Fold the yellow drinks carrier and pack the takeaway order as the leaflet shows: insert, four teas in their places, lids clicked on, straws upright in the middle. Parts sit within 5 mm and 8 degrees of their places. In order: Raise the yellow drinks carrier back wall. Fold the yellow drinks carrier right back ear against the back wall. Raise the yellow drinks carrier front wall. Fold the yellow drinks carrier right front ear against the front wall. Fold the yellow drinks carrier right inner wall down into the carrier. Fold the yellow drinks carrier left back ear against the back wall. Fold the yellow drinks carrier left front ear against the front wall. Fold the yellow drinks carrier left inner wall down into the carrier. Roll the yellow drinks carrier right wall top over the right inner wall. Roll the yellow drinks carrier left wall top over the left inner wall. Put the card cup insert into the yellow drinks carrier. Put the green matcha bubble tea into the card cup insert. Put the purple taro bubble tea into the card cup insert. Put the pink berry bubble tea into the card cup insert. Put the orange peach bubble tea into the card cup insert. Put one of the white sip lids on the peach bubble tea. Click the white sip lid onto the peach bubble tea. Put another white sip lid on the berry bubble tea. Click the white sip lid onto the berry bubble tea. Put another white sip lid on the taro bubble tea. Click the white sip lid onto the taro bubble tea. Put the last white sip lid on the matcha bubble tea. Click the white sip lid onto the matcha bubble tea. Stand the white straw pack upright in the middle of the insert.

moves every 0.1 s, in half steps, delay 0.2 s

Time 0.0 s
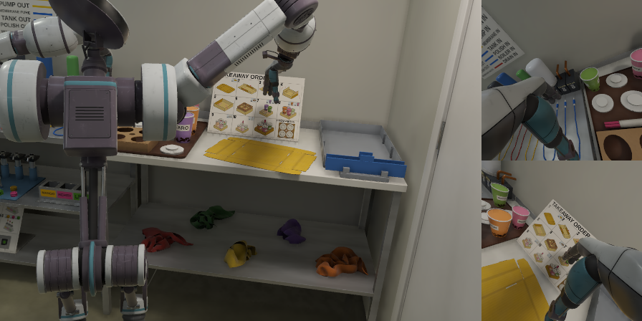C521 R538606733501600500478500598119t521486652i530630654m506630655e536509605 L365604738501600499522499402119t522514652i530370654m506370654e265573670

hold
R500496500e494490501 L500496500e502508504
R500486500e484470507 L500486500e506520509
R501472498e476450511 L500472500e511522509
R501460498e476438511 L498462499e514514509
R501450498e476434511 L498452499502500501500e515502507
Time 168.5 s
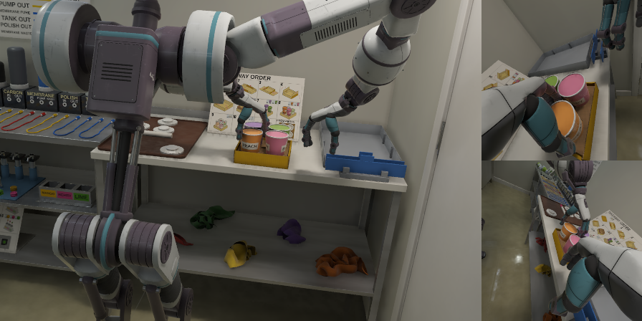C521 R576626639500600499426501568082t521507653i530609655m506609655e596495544 L519633684500600500416500446093t521498653i530383655m506386655e381580682

L427476556e426478501
L414510564498498499500e414500491
L412520568498498499500e414502486
L412526568e416502483
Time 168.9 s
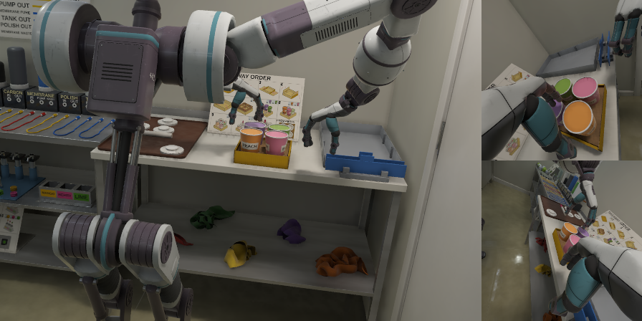C521 R577627638500600499426500568082t521507653i530609655m506609655e596495544 L510621690500600501416500446102t521503653i530380654m506381655e371573683

L413528566500498500500e422504481
L415526567500496500500e426504479
L415524567e430502480
L413524566e434500477
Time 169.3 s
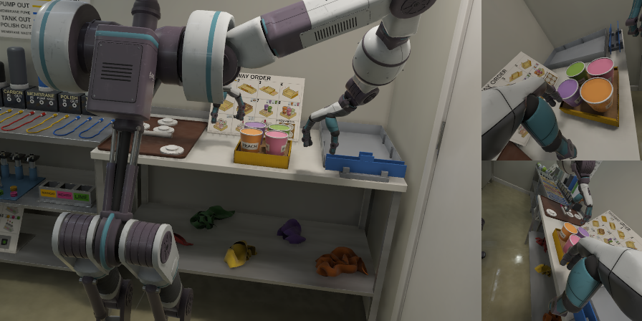C521 R576626639500600499426501568082t521507653i530609655m506609655e596495544 L492626704501600500417501445102t521503653i530380654m506381654e354573680

L413526566500498500500e437500477
L415524567e441498477
L414528564500498500500e446500478
L413526566500496500500e449500475
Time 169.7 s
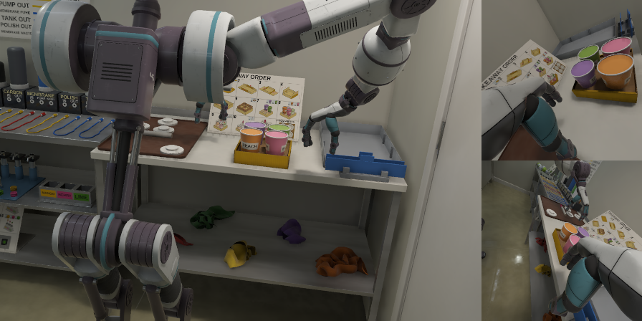C521 R576626639500600500426501568082t521507653i530609655m506609655e596495544 L475631718501600500418501443102t521503653i530380654m506381654e340573675

L413524566e456498477
L413524566
L414528564500498500500
L415526567
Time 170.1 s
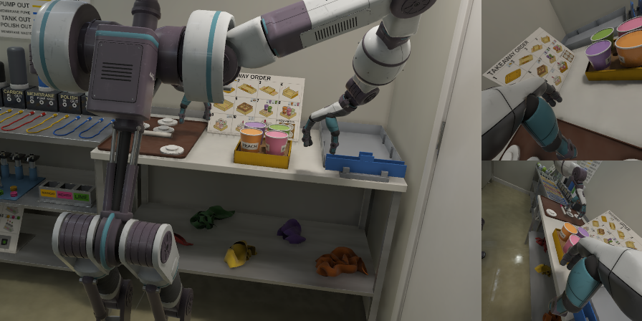C521 R576626639500600500426501568082t521507653i530609655m506609655e596494544 L457636731501600500419501442102t521503653i530380654m506381654e330573671

L416524565502498501500
L413524566502496501500e475498487
L414524564e479498489
L422522560e485502490
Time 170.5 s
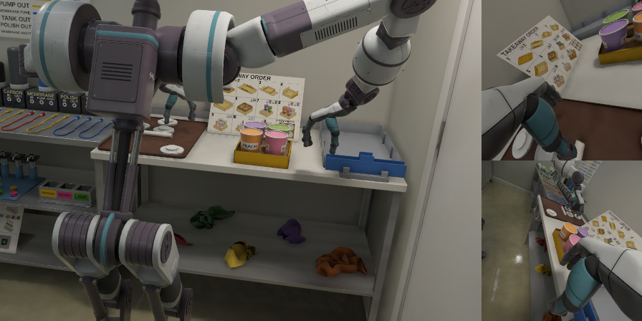C521 R576626639500600499426501568082t521507653i530609655m506609655e596495544 L440641745501600500419501441102t521503653i530380654m506381654e323574667

L436516549500498500500e491504492
L462510530
L485506512
hold
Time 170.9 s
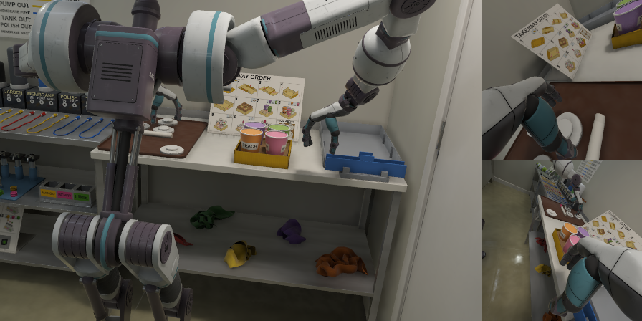C521 R576626639500600499426501568082t521507653i530609655m506609655e596495544 L424645757501600500420501440102t521503653i530380654m506381654e320575665

hold
L504528498
L507556497503498499500
L505566496
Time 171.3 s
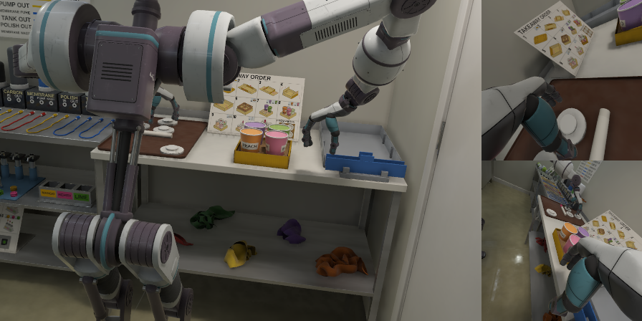C521 R576626639500600499426501568082t521507653i530609655m506609655e596495544 L422646758501600501420501439102t521503653i530380654m506381654e320575664

L502550501
L499528502
L498512499
L498510496500500500500t500495500i500504500m500503500
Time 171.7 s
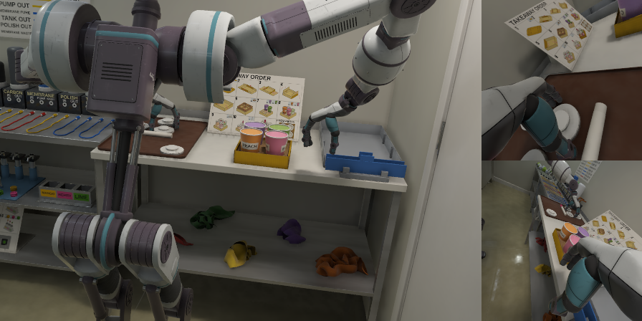C521 R576626639500600499426501568082t521507653i530609655m506609655e596495544 L423657758502600502421502439102t521503653i530380654m506381654e321580664

Lt500494500i500506500m500505500
Lt501494500i500506500
Lt501492501i500506500
Lt500491501i500506500m500506500
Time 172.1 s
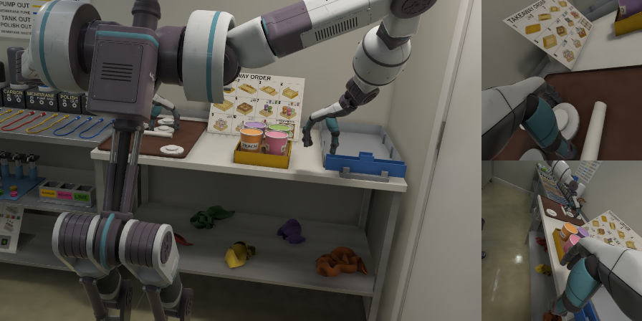C521 R576626638500600499426501568082t521507653i530609655m506609655e596495544 L423657758501600501421502439100t521503653i530384654m505380654e322581664

L500510500i500506500
Li500506500m500506500
Li500506501m500506501
Lt501496501i500501501
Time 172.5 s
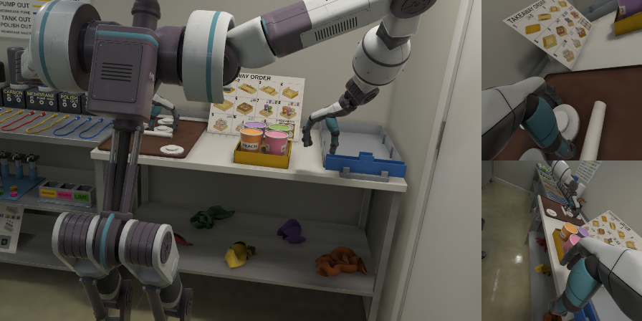C521 R576626638500600499426501568082t521507653i530609655m506609655e596495544 L423657758501600501421502439094t521502652i530391654m505384654e322581664

hold
Li500499500m500505500
Lt501497501i500498500m500505500
Lm500505500
Lt501498500m500505500
Lt501499500i500498499m501500500
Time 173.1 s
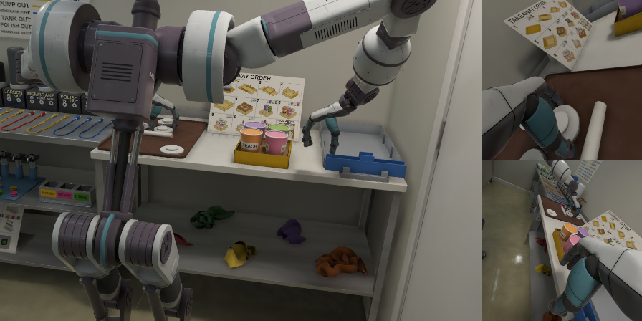C521 R576626638500600500426501568082t521507653i530609655m506609655e596495544 L423657758501600501421502439089t521502653i530393655m505390655e322581664

Lt501496501i500500499m500501500
Lt501491501i500503500m500502500
hold
Lt500491501m500503500
Li500503500
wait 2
L498506499
L501498498
L509476494e493482503
L521450485
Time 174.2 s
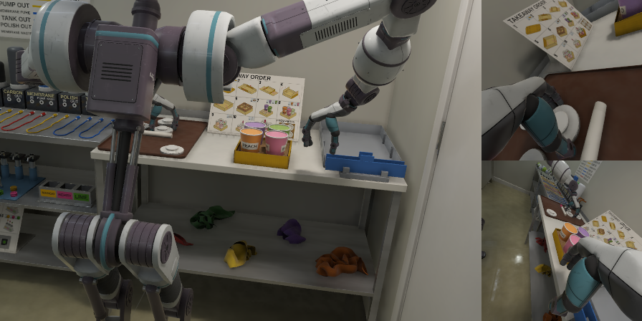C521 R576626638500600499426501568082t521507653i530609655m506609655e596495544 L423657758501600501421502439088t521501653i530393655m505391654e322580664

L545438467
L567446446
L583458436e514486511
L586466436e521488516
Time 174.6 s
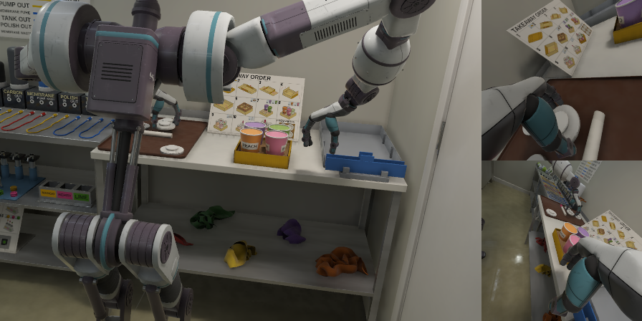C521 R576626639500600499426501568082t521507653i530609655m506609655e596494544 L427649755501600502421502439087t521500653i530393655m505391655e320577665

L587470437e527494517
L587474434e530500519
L586468436e535498520
L587470434e538500522
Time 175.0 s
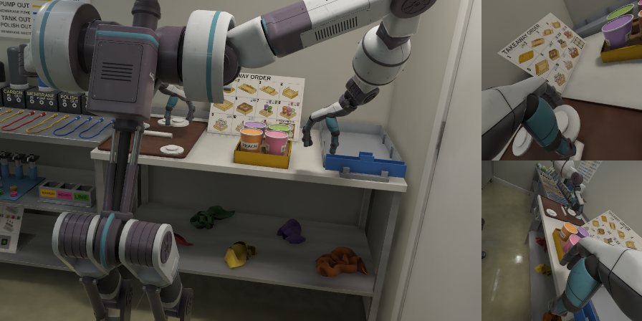C521 R576626638500600499426501568082t521507653i530609655m506609655e596495544 L444642741501600501421502439087t521500653i530393655m505391655e324575667

L587470434e544500523
L587474434e549500524
L586470436e552498523
L587468434e558500525
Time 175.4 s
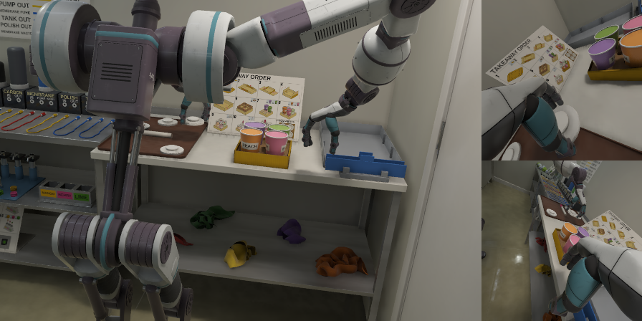C521 R576626638500600499426501568082t521507653i530609655m506609655e596495544 L462636728501600501421502439087t521500653i530393655m505391655e332575672

L587470434e561500524
L587468434e566498523
L586470436e570496523
L586472436e574498521
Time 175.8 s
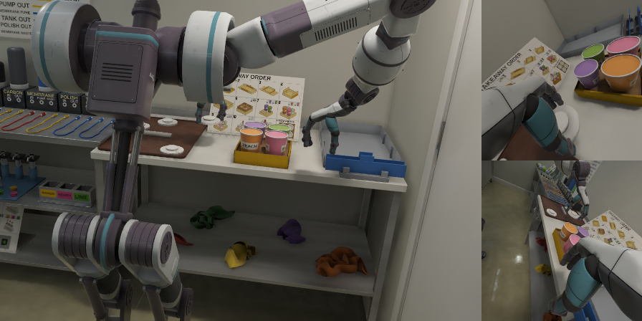C521 R576626639500600499426501568082t521507653i530609655m506609655e596495544 L479629715501600501421502439087t521500653i530393655m505391655e344574677

L586472436e577496520
L584468437501500498500e579494517
L574476443e571496514
L559478455e560494510
